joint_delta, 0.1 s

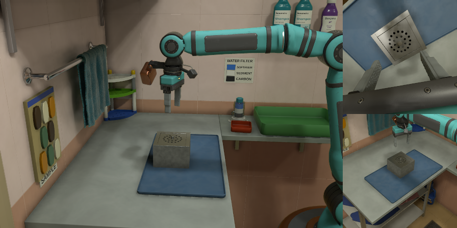R joints 2 7 87 0 86 17, 735 -22 225, 0 0 -100, 32 95 0, 77. Camera 642 1144 607, 8 -94 -33, -100 -8 0

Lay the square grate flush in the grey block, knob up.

R500501494500507500500
